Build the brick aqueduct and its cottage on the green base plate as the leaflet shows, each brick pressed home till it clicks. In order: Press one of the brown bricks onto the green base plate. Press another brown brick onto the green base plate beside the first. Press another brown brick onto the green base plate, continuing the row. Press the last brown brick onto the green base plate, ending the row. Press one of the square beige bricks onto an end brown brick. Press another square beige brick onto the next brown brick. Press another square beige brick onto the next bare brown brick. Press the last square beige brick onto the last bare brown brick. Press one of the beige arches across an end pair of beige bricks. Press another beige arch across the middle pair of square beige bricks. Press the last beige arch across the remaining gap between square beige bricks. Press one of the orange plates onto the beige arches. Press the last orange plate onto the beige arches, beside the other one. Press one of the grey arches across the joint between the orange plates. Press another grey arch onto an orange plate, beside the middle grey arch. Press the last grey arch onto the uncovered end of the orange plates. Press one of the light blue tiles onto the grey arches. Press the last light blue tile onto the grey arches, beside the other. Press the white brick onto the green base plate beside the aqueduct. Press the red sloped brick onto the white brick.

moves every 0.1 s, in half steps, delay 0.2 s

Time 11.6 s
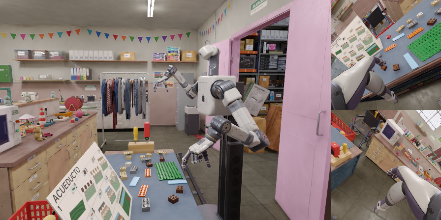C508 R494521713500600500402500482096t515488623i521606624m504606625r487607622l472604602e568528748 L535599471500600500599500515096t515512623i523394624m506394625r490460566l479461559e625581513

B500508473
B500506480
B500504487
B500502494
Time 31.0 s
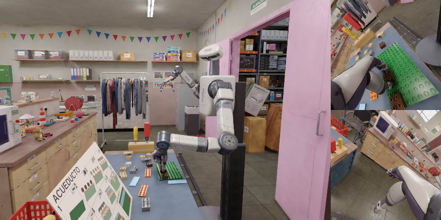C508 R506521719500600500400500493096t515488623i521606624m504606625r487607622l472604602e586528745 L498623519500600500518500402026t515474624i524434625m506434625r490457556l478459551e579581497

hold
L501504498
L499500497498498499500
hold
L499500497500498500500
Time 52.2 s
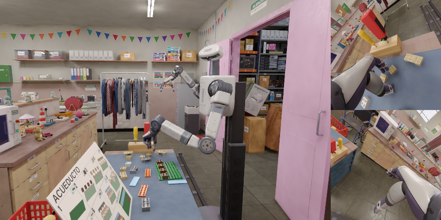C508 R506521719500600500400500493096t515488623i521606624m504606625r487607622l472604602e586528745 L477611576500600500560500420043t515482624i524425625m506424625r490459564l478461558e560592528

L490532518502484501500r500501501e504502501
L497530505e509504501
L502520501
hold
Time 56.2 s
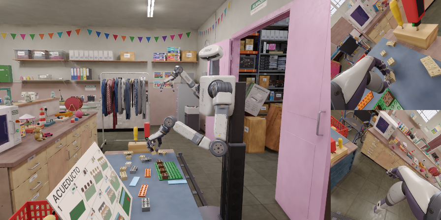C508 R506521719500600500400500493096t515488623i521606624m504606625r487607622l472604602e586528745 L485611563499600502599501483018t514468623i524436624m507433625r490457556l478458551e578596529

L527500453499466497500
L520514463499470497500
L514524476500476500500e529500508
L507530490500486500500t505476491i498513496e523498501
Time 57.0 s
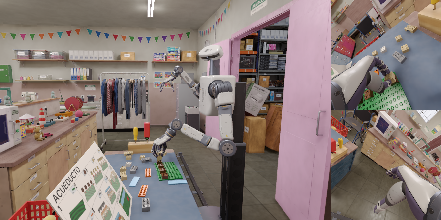C508 R506521719500600500400500493096t515488623i521606624m504606625r487607622l472604602e586528745 L492615551499600502598501518018t515468623i524437625m507434625r490457556l478458551e591597532

hold
hold
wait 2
L501520498498496496500
L503526495493494495500
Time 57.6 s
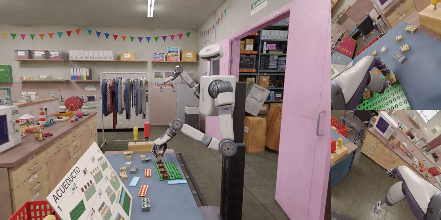C508 R506521720500600500400500493096t515488623i521606624m504606625r487607622l472604602e586528745 L492615551498600501598502518018t515468623i524437625m507434625r490457556l478458551e591597532

L505528493493494495500t503475490i498512496m499514494
L505532493
L505534493
L505538493
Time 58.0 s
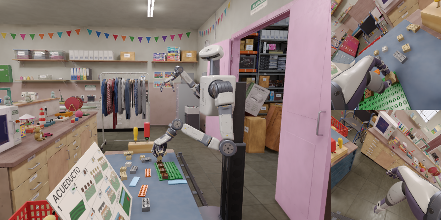C508 R507521720500600500400500493096t515488623i521606624m504606625r487607622l472604602e586528745 L492615551497600498598504522018t515469623i524437624m507434625r490457556l478458551e592597533

L505542493
L505544493
hold
L503544492
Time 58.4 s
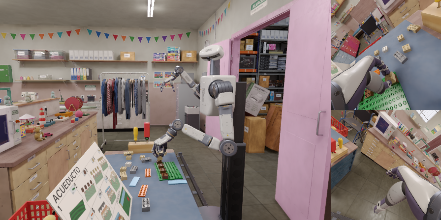C508 R507521720500600500400499493096t515488623i521606624m504606625r487607622l472604602e586528745 L492615551495600498597505522019t514471624i523438624m507435624r490457556l478458551e592597533

hold
hold
L505536493
L505530493
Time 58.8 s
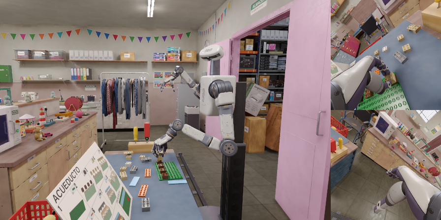C508 R507521720499600500400499493096t515488623i521606624m504606625r487607622l472604602e586528745 L492615551495600499597505522019t514472624i523439623m507436624r490457556l478458551e592597533

L503524492
L505522493
L505522493498500492500
hold
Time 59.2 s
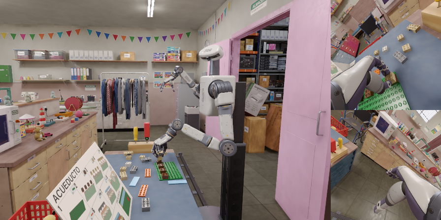C508 R506521720500600500400500493096t515488623i521606624m504606625r487607622l472604602e586528745 L492615551497600499598504522019t514471623i523439624m507435624r490457556l478458551e592597533

L505522493
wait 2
L504524491498496489500e495498494
L505526489497492486500e486498488
L506528487496490485500e485498487
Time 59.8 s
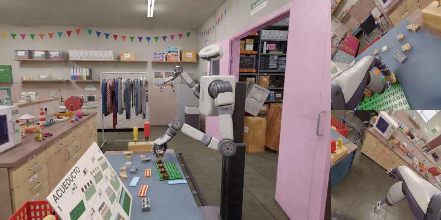C508 R506521720500600500400500493096t515488623i521606624m504606625r487607622l472604602e586528745 L492615551497600498598503522019t514470623i524438624m507435624r490457556l478458551e592597534

L507530486497490483500e486500488
hold
L508532488
L508534488
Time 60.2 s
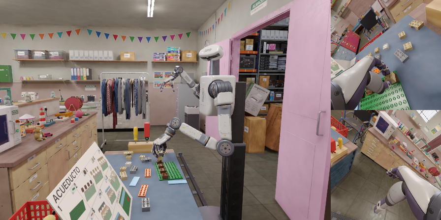C508 R506521720500600500400500493096t515488623i521606624m504606625r487607622l472604602e586528745 L492615550503600497596498528019t514470623i524438624m508435624r490457556l478458551e587597532

hold
hold
hold
L509540487495498489500
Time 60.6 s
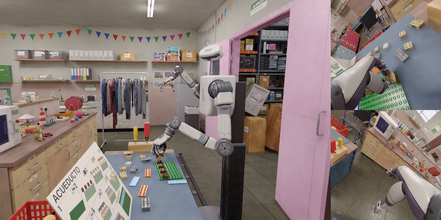C508 R507521720500600500400500493096t515488623i521606624m504606625r487607622l472604602e586528745 L492615550503600497596498528019t514471623i524439624m508435624r490457556l478458551e587597531

L511546488493496488500
L512548486493496488500
L512550486
L510554485
L511556483
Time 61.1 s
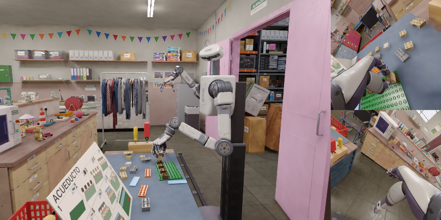C508 R507521720500600500400500493096t515488623i521606624m504606625r487607622l472604602e586528745 L492615550503600495596498530019t513471623i524439623m508435624r490457556l478458551e586597532

L513560485
L513564485
hold
hold
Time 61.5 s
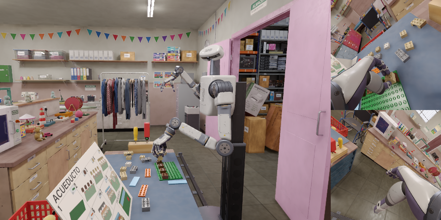C508 R507521721499600500400499493096t515488623i521606624m504606625r487607622l472604602e586528745 L492615550502600495595499530019t513473624i523440622m508437623r490457556l478458551e587597532

Lt506469489i499506500m498510497
hold
L511556488497500486500t505472491i499501502m499505499
L511550488
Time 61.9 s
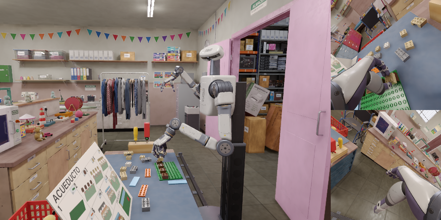C508 R507521720499600500400499493096t515488623i521606624m504606625r487607622l472604602e586528745 L493616549503600495595499530016t512474624i523445620m507441621r490457556l478458551e587597532

L511542488t504478493m500504500l500501501
L509538487t504483496i500498503m500502501r500500501
L509536487t503489498i500496504m500500502r500501502l501501502
Lt503494499i501493504m500497502r500501503l501501503
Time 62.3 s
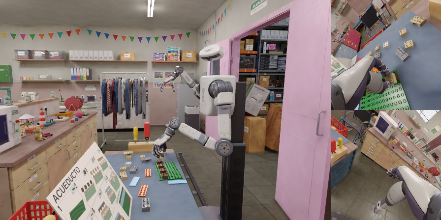C508 R507521720500600500400500493096t515488623i521606624m504606625r487607622l472604602e586528745 L493616549505600495595497530013t513470623i522444620m506440622r490457556l478458551e586597532

L508536488r500501504l501501503
L508536488
hold
hold
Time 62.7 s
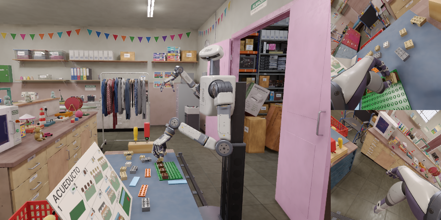C508 R507521720500600500400500493096t515488623i521606624m504606625r487607622l472604602e586528745 L493616549505600495595497530014t514470624i523444621m506439623r490458559l479460554e586597532

L505540486498494489500r500500501l500500501
L501542484497488486500
L501544484497490486500e495500497
L503546485498494489500e501498484
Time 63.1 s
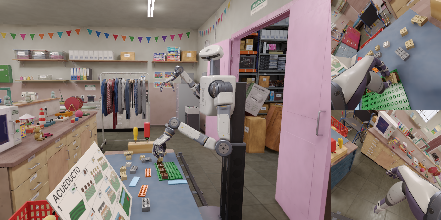C508 R507521720500600500400500493096t515488623i521606624m504606625r487607622l472604602e586528745 L493616549507600495594495532014t514471624i523445621m506440622r490459561l479460555e586597533

L506548485e509498484
L507550486
L506554487
L506558487
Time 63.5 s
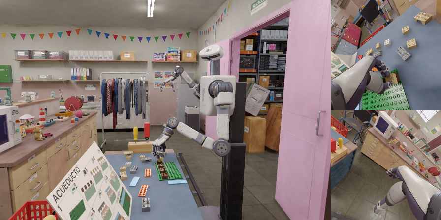C508 R507521720499600500400499493096t515488623i521606624m504606625r487607622l472604602e586528745 L492616549509599496593493536014t514473624i522447620m506441621r490459562l478460556e583597532

hold
hold
hold
L508550488
L508544488
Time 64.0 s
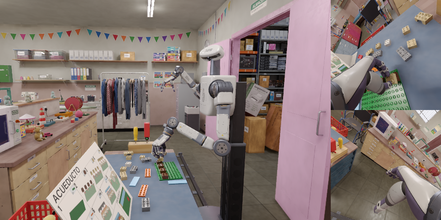C508 R507521720499600500400499493096t515488623i521606624m504606625r487607622l472604602e586528745 L492616549509600496593493536014t514474624i522448620m506442621r490459562l478460556e582597532

L506540487
L506536487
hold
hold
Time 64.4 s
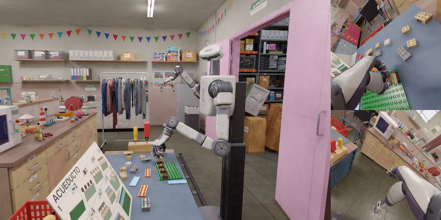C508 R507521720500600500400500493096t515488623i521606624m504606625r487607622l472604602e586528745 L492616549510599496593492536014t515473624i522447620m506441621r490459562l478460556e582597532

L505536489
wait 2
L502536489496496492500
L499534487495492489500
L496534488496490488500e487498501
L496534485496490488500e487496491
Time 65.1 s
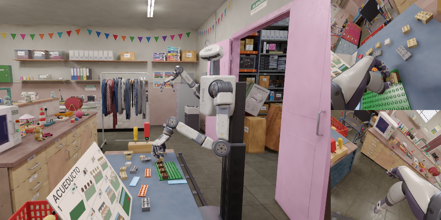C508 R507521720500600500400500493096t515488623i521606624m504606625r487607622l472604602e586528745 L493616548511599495593492537014t515473624i522447620m506441621r490459562l478460556e582597532

L496536485e494498491
hold
L500536486
L500538486
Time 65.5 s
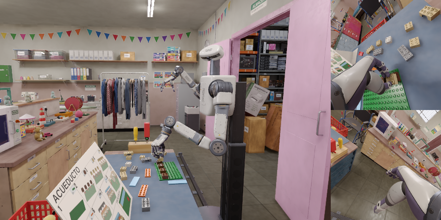C508 R507521720500600500400500493096t515488623i521606624m504606625r487607622l472604602e586528745 L492616548516599495590488542014t514475624i522450619m506443621r490459562l478460556e578597532

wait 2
L494538484498494496500
L491538482499490497500
L491540482499492497500
hold
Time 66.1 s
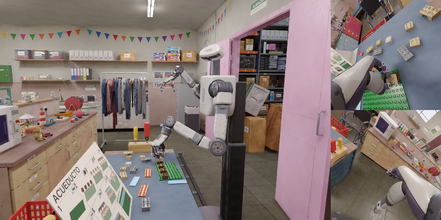C508 R507521720499600500400499493096t515488623i521606624m504606625r487607622l472604602e586528745 L491616548516599495589488544014t513476624i522451619m506444620r490459562l478460556e577597533

L495544487498498496500
L495546487
L496550488
L496554488
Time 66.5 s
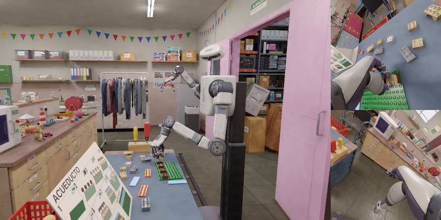C508 R507521720499600500400499493096t515488623i521606624m504606625r487607622l472604602e586528745 L491617547516599497588487547014t513478624i521452618m506445620r490459562l478460556e576597533

hold
Lt503483498i502486507m501492505
hold
Lt503481497m500493505r500500499
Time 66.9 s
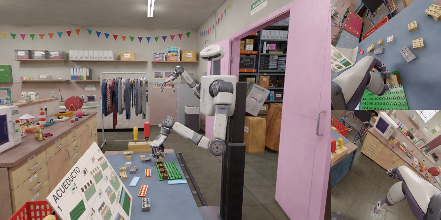C508 R508521720499600500400499493096t515488623i521606624m504606625r487607622l472604602e586528745 L490617547516599497587487547015t513479624i521453617m506446619r490459562l478460556e576597534

L499552487497500498500i502487506
L503546488498500503500t503483497i502486506m500492505r500500501
L507540490500500507500t503490499i502483507m501489506r500501503l501501502
L510536490502502511500t503495500i502482507m501487506r500502504l501501503
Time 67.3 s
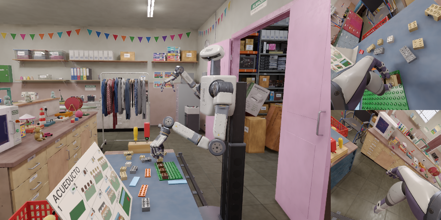C508 R508521720499600500400499493096t515488623i521606624m504606625r487607622l472604602e586528745 L490617547516599497587487547015t512479624i521454617m506446619r490459561l478460556e576597534

L511532491501502513500t503501500i502479507m501482506r500501503
L513530492501502513500t503506500i503469507m501476506r500500502l500500502
L513530492500502510500t502508500i502466506m500474505
L510530492499500504500t501510501i502464505m500475505
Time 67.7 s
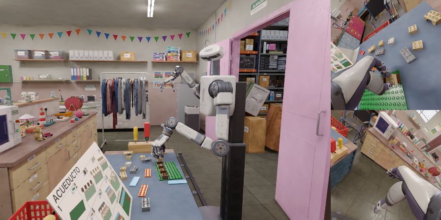C508 R507521720500600500400500493096t515488623i521606624m504606625r487607622l472604602e586528745 L492616547507600499589494546016t514475624i522448619m506442621r490460565l479461558e582597532

L501518496t501507501i501484501m500498500
L498504499499504502500t500501501i500505500m500507500
L501500503500508500500t500499500i500511500
L501498503500516500500t500497500i499509500
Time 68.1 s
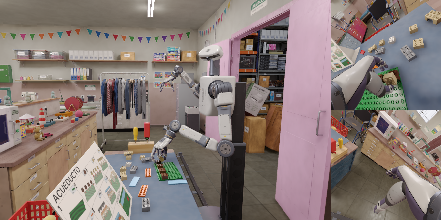C508 R506521719500600500400500493096t515488623i521606624m504606625r487607622l472604602e585528745 L493620546502600499589498546057t516486624i524412625m506416626r490460566l479461560e589597531

L499498502500522500500t499496500i500505500
L498498499500526500500i500502500
L500498500502526501500
L501496503502524501500t500498500
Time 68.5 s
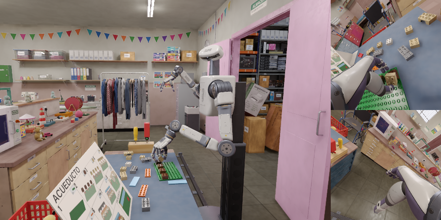C508 R506521719500600500400500493096t515488623i521606624m504606625r487607622l472604602e586528745 L493619547502600499593498536046t516484625i524424626m506424626r490460566l479461560e589596528

L501498503500520500500t500498500
L500500500500512500500
hold
hold
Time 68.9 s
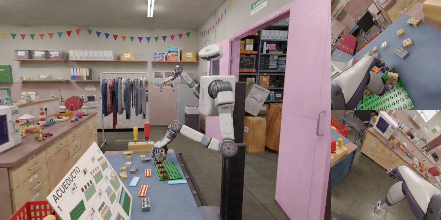C508 R506521719500600500400500493096t515488623i521606624m504606625r487607622l472604602e586528745 L493618547502600499598498519043t515482625i524425626m506424626r490460566l479461560e590594521

hold
hold
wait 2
L499502502
hold
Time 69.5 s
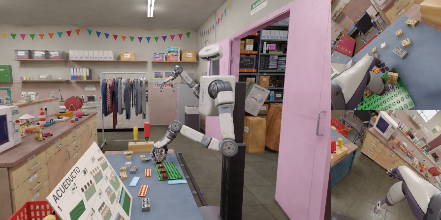C508 R506521719500600500400500493096t515488623i521606624m504606625r487607622l472604602e586528745 L493618547502600499598498518043t515482625i524425626m506424626r490460566l479461560e590594520

hold
hold
L501502498501500503500t500502500i500498500m500499500
L503502499498500506500t500504500i500496500m500497500
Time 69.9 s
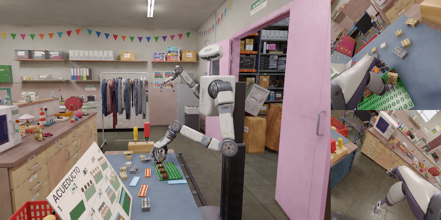C508 R506521719500600500400500493096t515488623i521606624m504606625r487607622l472604602e586528745 L493618547502600499598498518043t515482625i524425626m506424626r490460566l479461560e590594521

L504504501499500509500t500504499i500497500
L503504502498502511500t500505500i500496500m500496500
L503504499497500512500t500503500
L503504499497500512500t500504500i500496500m500496500
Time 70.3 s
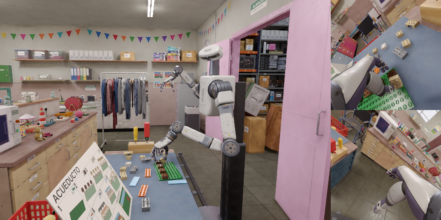C508 R506521719500600500400500493096t515488623i521606624m504606625r487607622l472604602e586528745 L493619547497600499598503517049t515486624i524421626m506421626r490460566l479461560e592594520

L504504501499500512500t500502500
L504502501498500511500
L506500502498500511500
L508498503499500509500e521494495
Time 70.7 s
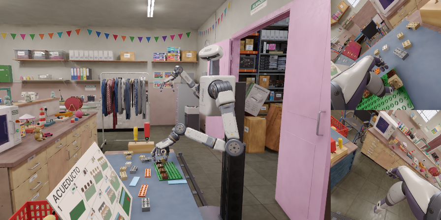C508 R506521719500600500400500493096t515488623i521606624m504606625r487607622l472604602e586528745 L494620547489599497598512517057t515489624i524417626m506417626r490460566l479461560e597593520

L511494502498500511500
L512490501497500512500
L511492502
L503496502
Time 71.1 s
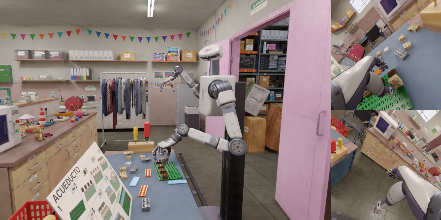C508 R506521719500600500400500493096t515488623i521606624m504606625r487607622l472604602e586528745 L495619547481598495597520517058t515490624i524417626m506417626r490460566l479461560e602592520

hold
hold
L500486500497504501500t500495500i500505500m500505500
L502472501495508504500
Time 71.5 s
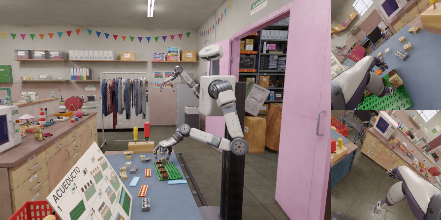C508 R506521719500600500400500493096t515488623i521606624m504606625r487607622l472604602e586528745 L496618548479598494596522517058t515490624i524417626m506417626r490460566l479461560e605592520

L502474501488516507500t500495500i500505500m500506500
L503488502483522508500t500496500i500504500m500504500
L503494502480526508500i500502500m500502499
L502494504477530509500t501490498i499505499m500505498r500500498l500500498
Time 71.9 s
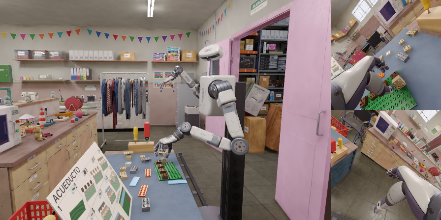C508 R506521719500600500400500493096t515488623i521606624m504606625r487607622l472604602e586528745 L496613548475596490596526507047t515485625i524422626m506423626r490460566l479461560e604590517

L504494505477530509500t500498500i500502500m500502500r499500500l501500500
L505494503479530510500i500501500m500500501r500500501l500500501
L507496505479530510500i500498501m500498501l500500501
L505496506477530509500t500502500i500499500
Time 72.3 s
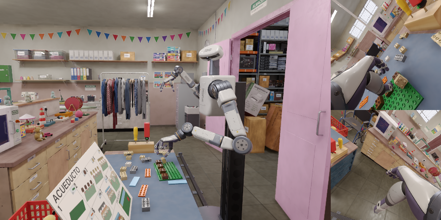C508 R506521719500600500400500493096t515488623i521606624m504606625r487607622l472604602e586528745 L497612548466592481594531482038t515479624i524426625m506426625r490460565l479461559e605586509

L505496506477530509500
L505496506479530510500
L508498506479530510500
L507498505479530510500
